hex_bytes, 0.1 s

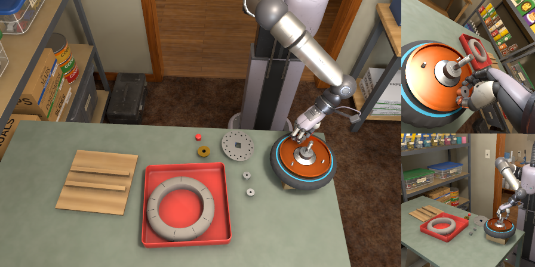R 324 860 599, 0 100 0, -90 0 -44, 26, tips 12 20 104, 21 58 105, 6 59 105, -9 36 47. Base. Camera 984, 0 81 58, 100 0 0

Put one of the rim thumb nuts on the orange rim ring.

80080080080580C56FA8C8008008007FA80C8008008008008007F9821800800800
